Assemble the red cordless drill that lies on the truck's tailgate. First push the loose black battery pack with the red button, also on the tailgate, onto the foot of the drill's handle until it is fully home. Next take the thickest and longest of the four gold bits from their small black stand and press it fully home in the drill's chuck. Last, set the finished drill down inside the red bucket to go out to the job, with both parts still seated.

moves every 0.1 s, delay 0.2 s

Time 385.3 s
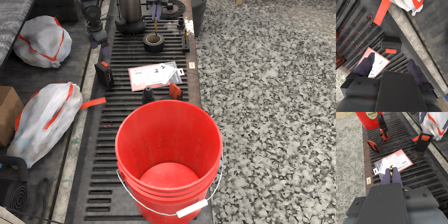C551 R482709559490557419401500512009e505610661 L422720513500600499435501576094e452605464

hold
hold
R500500500
hold
L500502499
L499510497501497500500
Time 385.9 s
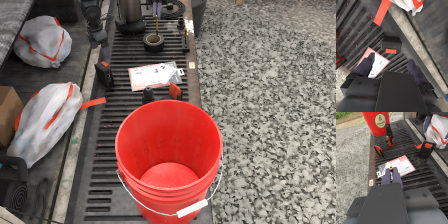C551 R484707559494550414400499506009e506610661 L422720513500600499435501576094e453605464

L498519494501494500500
L497528493500494501500
L497534494500495501500
L499533497501496500500
L500530499
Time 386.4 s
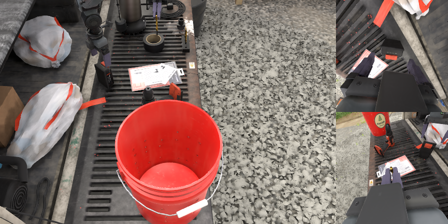C551 R483707559494550414400499506009e506610662 L421730510500600500429500571094e454610465

L500529500
L500527501
L500522501
L499517500
L500509500
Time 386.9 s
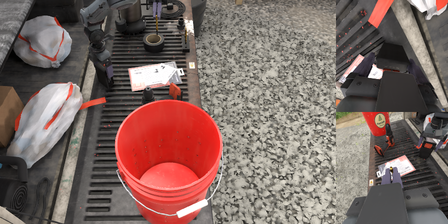C551 R484707559494550414400500506009e506610662 L421746510500600501428500569094e460623473

L500502500
hold
L499500499500500500460
L500500500500500500460
L501500501500500500460
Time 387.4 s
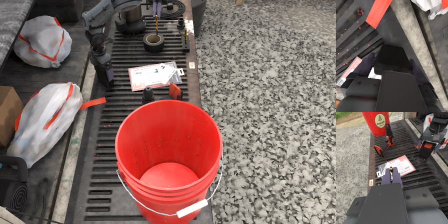C551 R484707559494550414400500506009e506610662 L420749510500600501428500569094e463627476

L500500500
hold
L500500500500500500460
L500500500500500500490
L500500500500500500490
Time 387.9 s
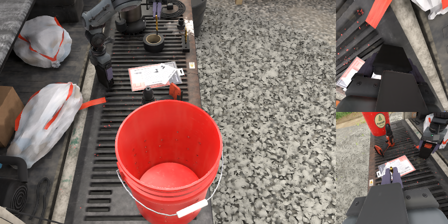C551 R484707559494550414400500506009e506610662 L420749510500600501428500569080e463627476

L500500500500500500490
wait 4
L500489500
L500478500
L498474499
L499478500500497500500
L500487501500480500500
L499495500500462500500
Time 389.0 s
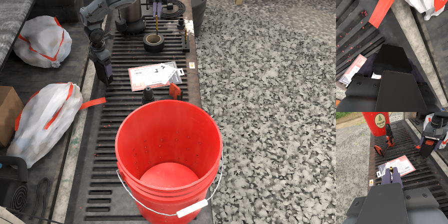C551 R483707559494550414400499506009e506610662 L420742509500600501428499569080e459621471

L500499499500454500500
L500499500500453500500
L500499500500453500500
L500499500500453500500
L499499500500453500500
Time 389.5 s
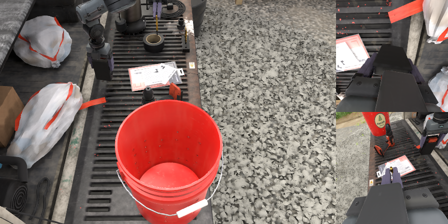C551 R484707559494550414400500506009e506610662 L421739510500600500400500510080e460623467

L500499500500453500500
L500499501500453501500
L500499500500453501500
L500499500500453500500
L500498500500455500500
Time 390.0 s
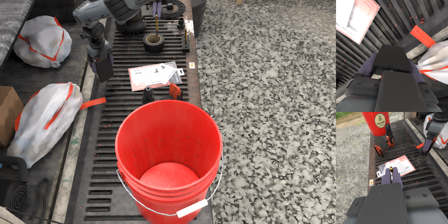C551 R484707559494550414400500506009e506610662 L421739510500600500425500434080e463629465

L504495503500469500500
L508491504500482500500
L512486507501485500500
L515482508501483500500
L517481509500483500500
